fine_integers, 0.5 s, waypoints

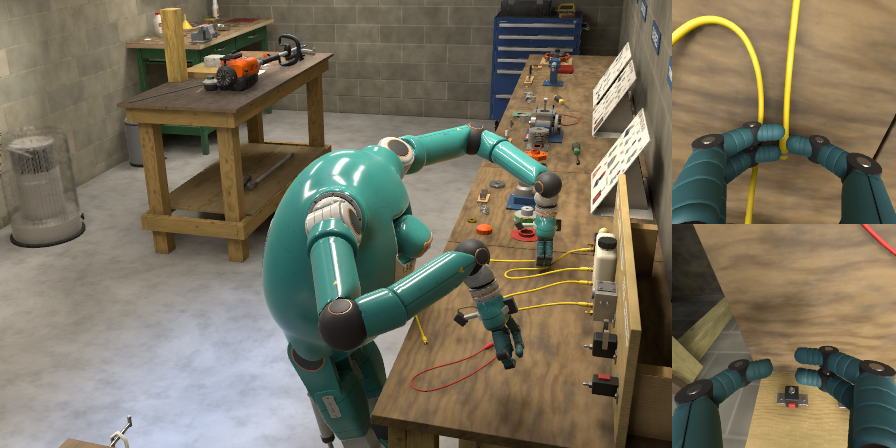R 438 -346 105, 41 -10 -90, 2 99 -10, 21, tips 0 -20 129, 12 18 130, -12 18 130. L 455 327 14, 1 0 -100, -13 99 0, 2, tips 0 11 129, 12 -7 131, -12 -10 130. Base. Camera 520 -1679 954, -30 88 -38, 95 31 -3
43822,-34593,10473,32,27094,-1397,2053,0,-1951,12917,1151,1812,13006,-1152,1812,13006,45527,32694,1442,-1971,31269,-40,226,0,1068,12875,1151,-746,13063,-1152,-990,12976,0,0,0

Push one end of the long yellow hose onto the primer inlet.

43824,-34604,10428,32,27100,-1399,2088,0,-1973,12930,1151,1840,13020,-1151,1840,13020,48240,34031,7488,-713,29889,-276,0,0,-138,12053,1151,356,12390,-1152,-8,12442,1,-6,-2
